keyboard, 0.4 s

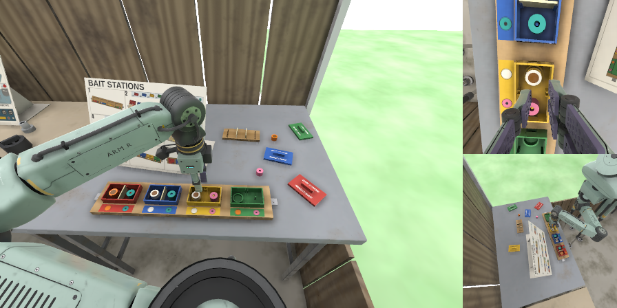R -95 440 313, 0 100 0, -3 0 100, 21. Base. Camera 523, 0 72 70, 100 0 0

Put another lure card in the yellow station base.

> d56 r16 w86 q24 x1
